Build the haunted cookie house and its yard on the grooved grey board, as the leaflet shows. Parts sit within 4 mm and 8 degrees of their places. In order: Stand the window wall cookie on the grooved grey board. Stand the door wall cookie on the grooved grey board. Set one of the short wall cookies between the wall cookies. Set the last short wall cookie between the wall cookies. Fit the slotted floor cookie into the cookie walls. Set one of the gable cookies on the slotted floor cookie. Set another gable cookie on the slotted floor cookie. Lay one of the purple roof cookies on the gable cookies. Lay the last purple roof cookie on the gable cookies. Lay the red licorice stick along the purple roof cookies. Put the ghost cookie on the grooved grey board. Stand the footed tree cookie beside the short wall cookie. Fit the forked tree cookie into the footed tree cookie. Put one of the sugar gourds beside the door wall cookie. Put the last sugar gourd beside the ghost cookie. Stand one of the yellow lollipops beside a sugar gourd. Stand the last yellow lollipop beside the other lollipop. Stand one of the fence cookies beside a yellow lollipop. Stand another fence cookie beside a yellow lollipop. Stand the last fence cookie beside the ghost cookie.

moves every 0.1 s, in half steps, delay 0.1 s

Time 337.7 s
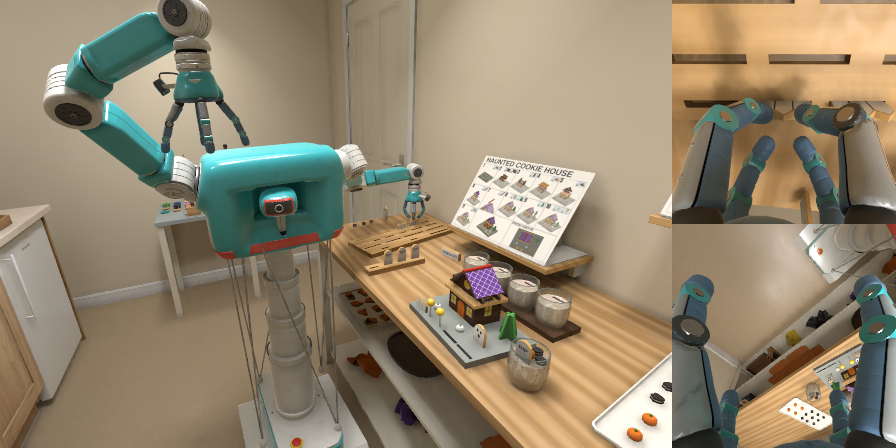C519 R434513419500600500591500541126t500427623i572500623m500572623r428500623e368488431 L582631642500600500474500403027t500520623i520500623m500480623r479500623e512579622

hold
L500512497499500501500
L502528496500498503500
L503534497
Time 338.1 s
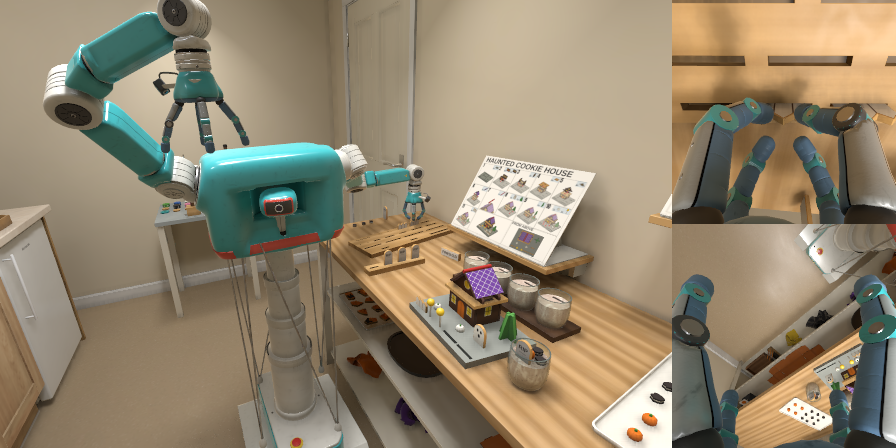C519 R434513419500600500591500541126t500427623i572500623m500572623r428500623e368488431 L582634641499600500475500403027t500520623i520500623m500480623r479500623e513580621

L501528499500500500500
L500514500
hold
L500498500
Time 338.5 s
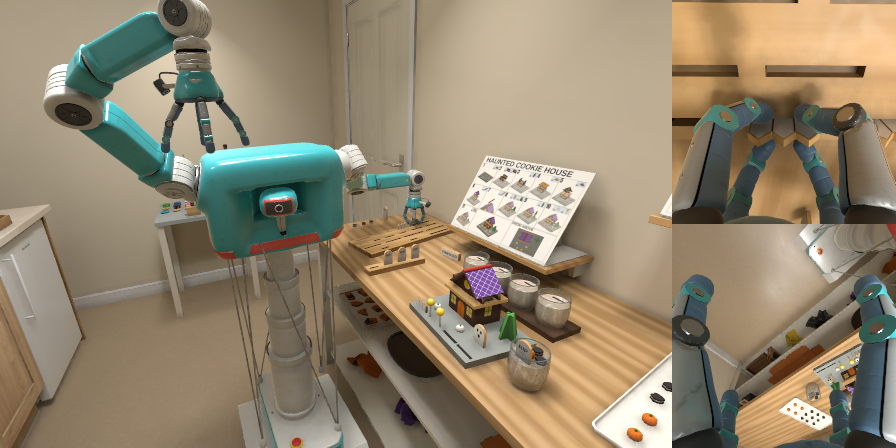C519 R434513419500600500591500541126t500427623i572500623m500572623r428500623e368488431 L582638641499600500475500403027t500520623i520500623m500480623r479500623e513581620

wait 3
Lt500496500i495500500m500504500r504500500
hold
Lt500496500i495500500r504500500
Lt500496500i495500500m500504500r504500500
Lt500496500i495500500m500504500r504500500
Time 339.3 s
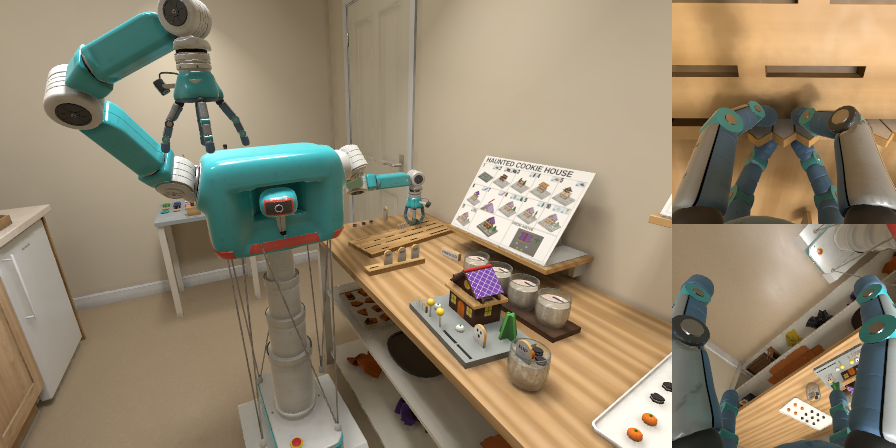C519 R434513419500600500591500541126t500427623i572500623m500572623r428500623e368488431 L582638641499600500475500403019t500516623i516500623m500483623r483500623e513581620

Lt500496500i495500500m500504500r504500500
Lt500496500i495500500m500504500r505500500
Lt500496500i499500499m500501500r505500500
Lt500498499i495500497m500503498r503500498
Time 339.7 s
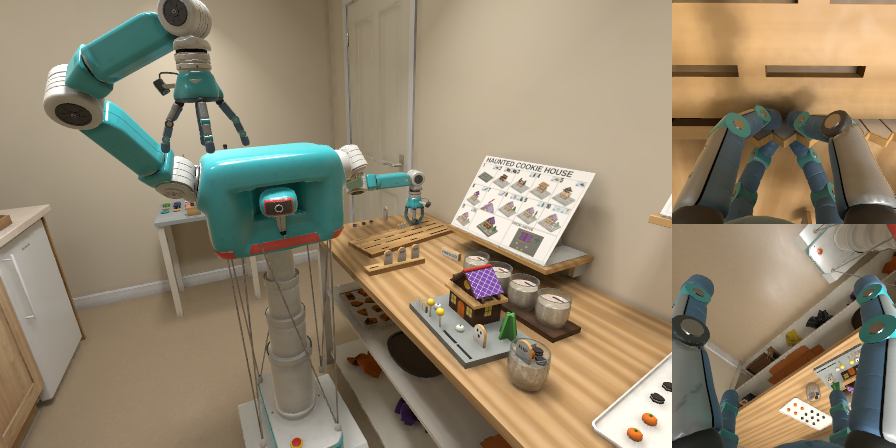C519 R434513419500600500591500541126t500427623i572500623m500572623r428500623e368488431 L582638641499600500475500403012t500512623i512500624m500486623r487500624e513581620

Lt500497497i492500495m500507496r506500496
L500494500i492500496
L500482500t500497498i493500497
L500472500
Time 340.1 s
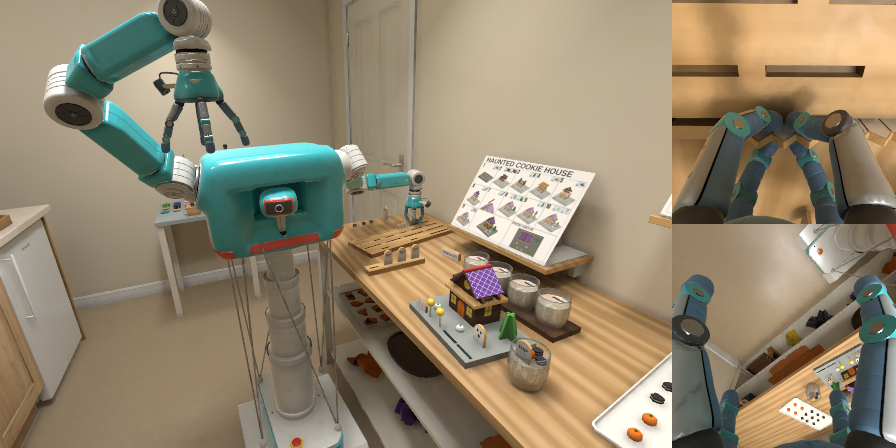C519 R434513419500600500591500541126t500427623i572500623m500572623r428500623e368488431 L582636641499600500475500403010t500512622i511500623m500488622r488500622e513580621

L500468500
L500456500e500488506
L500436500
L499416493
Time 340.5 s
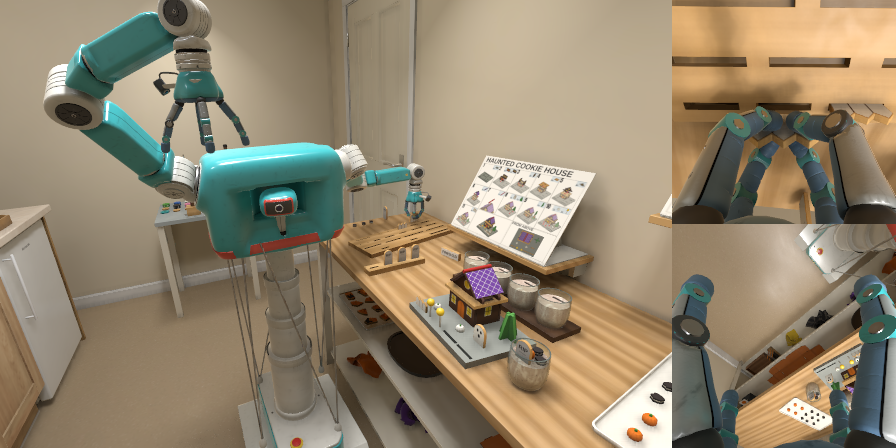C519 R434513419500600500591500541126t500427623i572500623m500572623r428500623e368488431 L582627641499600500475500403011t500512622i511500623m500488622r488500622e513577622

L498398483
L494410454e494472511
L490446415499496501500e489504499
L489480389499494501500e491524492
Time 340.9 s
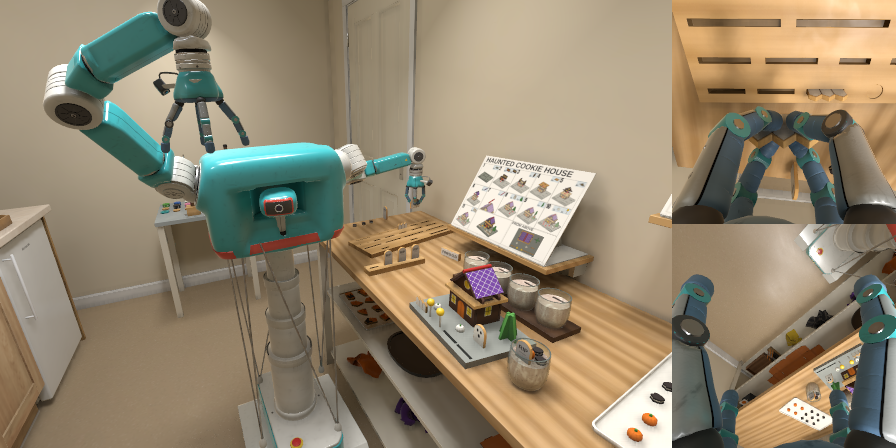C519 R434513419500600500591500541126t500427623i572500623m500572623r428500623e368488431 L581610631499600500476500403011t500512622i511500623m500488622r488500622e511571624

L490494380500494500500e496528490
L488500379500492500500e505532488
L487500380499492501500e514534485
L488498379499490501500e520516493
